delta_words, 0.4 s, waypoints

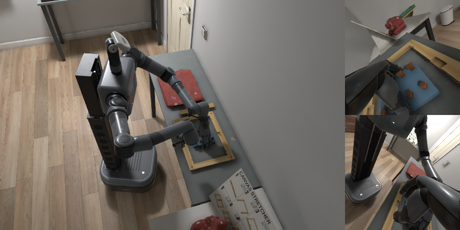R 70 1381 862, -1 100 0, -25 -1 97, 48, tips 16 15 123, 26 79 125, 6 79 125, -16 80 121. L 218 1555 994, -2 100 -1, -25 1 97, 96, tips 16 18 119, 29 -109 122, 6 -112 122, -19 -112 118. Base. Camera 1575, 1 79 61, 100 -2 0

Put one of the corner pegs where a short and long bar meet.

R right 0 close 1i500501500m500499500r500500500 L right 1 up 59 away 1t500500500i500496498m500500500r500500500 B500500500
